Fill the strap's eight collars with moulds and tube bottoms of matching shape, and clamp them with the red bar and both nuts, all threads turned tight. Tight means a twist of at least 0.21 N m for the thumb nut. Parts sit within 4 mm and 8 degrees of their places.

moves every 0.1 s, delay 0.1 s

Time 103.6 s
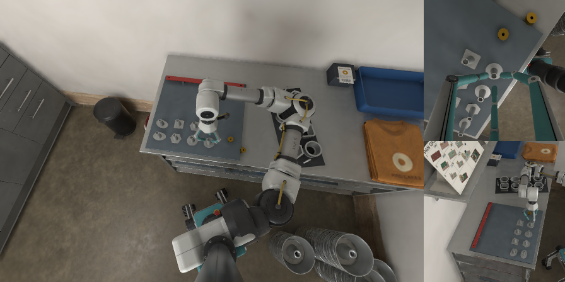C569 R495706334500600500483500401032t500478700i519511700m481511699e581652342

R499528499
R500527499
R500518499
R500510498
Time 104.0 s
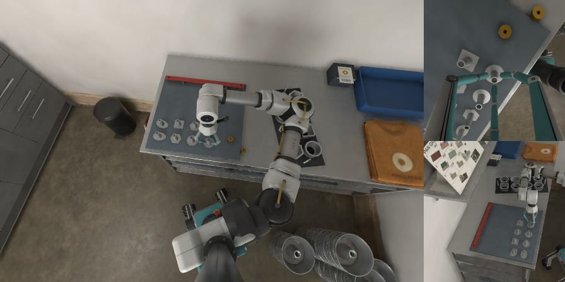C569 R495714335500600500483500401032t500478700i519511700m481511699e582655341

hold
Rt500503500i497498500m502499500
Rt500506500i495497500m504498500
hold
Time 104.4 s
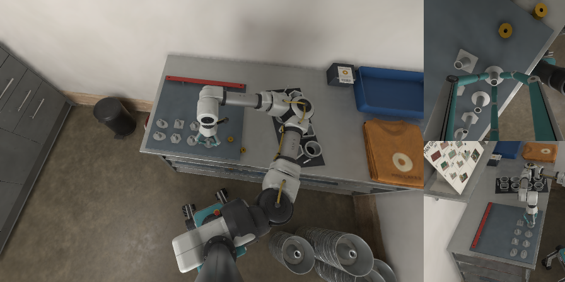C569 R495716335500600500483500401029t500479700i518510700m482511699e582656341

Rt500506500i495497500m504498500
Rt500506500i495497500m504497500
Rt500506500i495497500
Rt500501499i499500499m504497500
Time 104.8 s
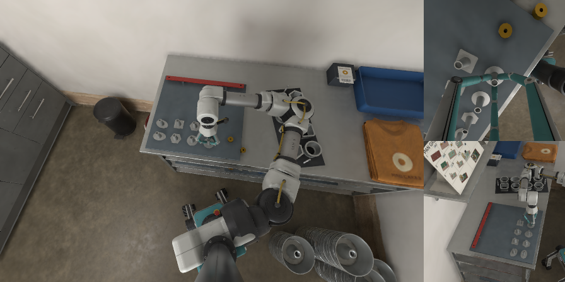C569 R495716334500600500483500401016t500487700i512507700m486508700e582656341

Rt500505498i494497498m504497499
Rt500511496i487492495m511493496
Rt500513496i485491494m513493495
Rm513492494
Rt500511496
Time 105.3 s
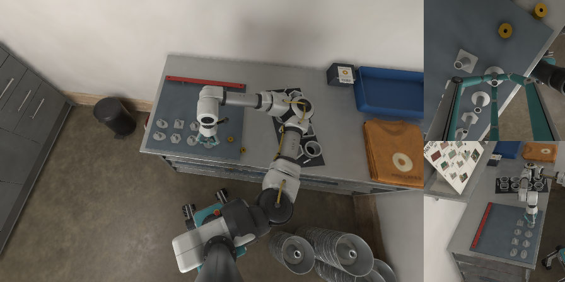C569 R495716334500600500483500401014t500488699i511507700m487508700e582656341

hold
hold
R499487499
R500474499
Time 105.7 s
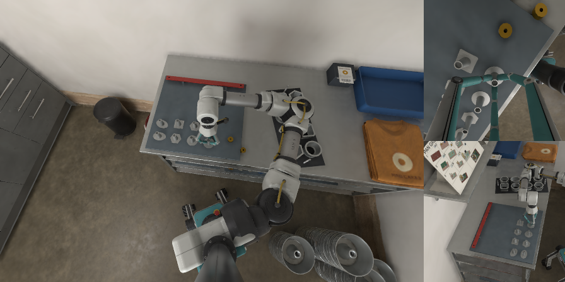C569 R495716334500600500483500401014t500488699i511507700m488508699e582656341

R501460499
R505454499
R516454499
R529458500e530476486
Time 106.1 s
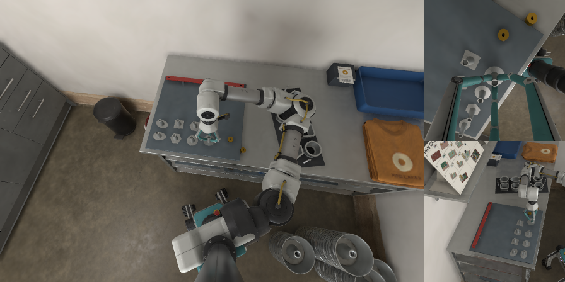C569 R496705335500600500483500401014t500488699i511507700m488508699e582653341

R547469500e548479475
R561481501e563486464
R570491501e570496455
R574496501
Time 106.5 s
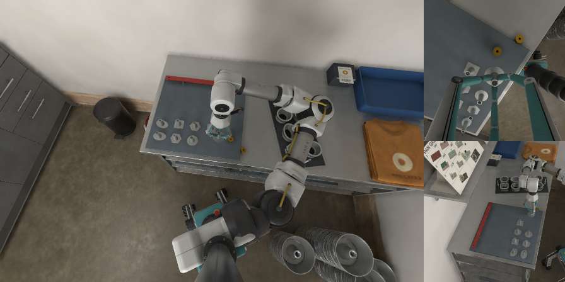C569 R510696335500600500483500401014t500488699i511507700m488508699e593646336

R574498500
R574498500
R574499498
R574499497
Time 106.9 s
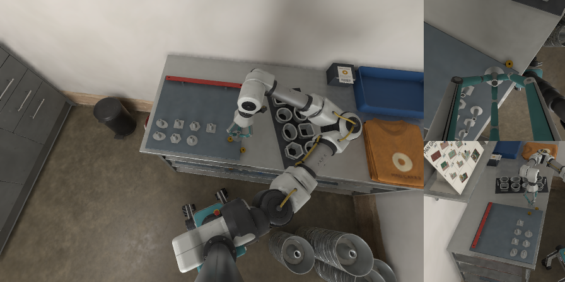C569 R533696336499600500483500401014t500488699i511507700m488508699e614647320

R575499495
R575499493
R575498492
R574498490
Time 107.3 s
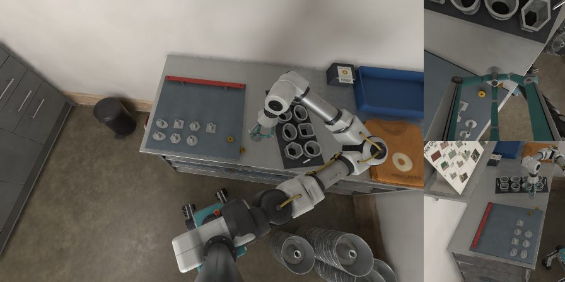C569 R556696335499600500483500401014t500488699i511507700m488508699e629649298

R574498489t500510497i487490495m513492495e526506425
R573499487e520500425
R573499486e515491424
R573499486e510478423
